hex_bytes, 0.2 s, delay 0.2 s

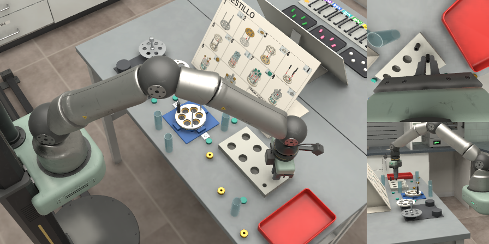R 273 1101 609, 0 100 0, 2 0 -100, 10. Base. Camera 2004, 0 81 59, 100 0 0

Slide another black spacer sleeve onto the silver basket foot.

7CC7D26028017F27FFEF2800800800
